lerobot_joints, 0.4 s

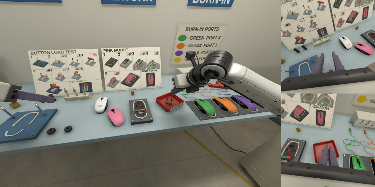R joints 77 46 -60 112 -123 88 50, 578 -185 103, 63 9 -77, 14 -99 0, 6. L joints 93 96 -69 126 -92 71 23, 455 390 147, 65 -11 -75, -16 -99 0, 34. Torso joints 208. Base. Head 0 36. Camera 157 0 393, 81 0 -59, 0 -100 0
{"right_j1.pos": 77.0, "right_j2.pos": 45.5, "right_j3.pos": -60.4, "right_j4.pos": 112.1, "right_j5.pos": -122.9, "right_j6.pos": 87.5, "right_j7.pos": 50.0, "right_grip.pos": 4, "left_j1.pos": 92.7, "left_j2.pos": 95.7, "left_j3.pos": -69.2, "left_j4.pos": 125.7, "left_j5.pos": -91.9, "left_j6.pos": 70.7, "left_j7.pos": 23.4, "left_grip.pos": 27, "t1.pos": 207.9, "forward.pos": 0.0, "left.pos": 0.0, "turn_left.pos": 0.0, "pan.pos": 0.0, "tilt.pos": 36.0}

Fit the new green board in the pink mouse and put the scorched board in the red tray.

{"right_j1.pos": 77.2, "right_j2.pos": 45.4, "right_j3.pos": -60.4, "right_j4.pos": 112.0, "right_j5.pos": -122.8, "right_j6.pos": 87.7, "right_j7.pos": 50.0, "right_grip.pos": 5, "left_j1.pos": 95.6, "left_j2.pos": 104.5, "left_j3.pos": -71.9, "left_j4.pos": 115.4, "left_j5.pos": -85.0, "left_j6.pos": 70.9, "left_j7.pos": 5.8, "left_grip.pos": 27, "t1.pos": 206.8, "forward.pos": -0.1, "left.pos": 0.0, "turn_left.pos": 0.0, "pan.pos": 0.0, "tilt.pos": 35.9}
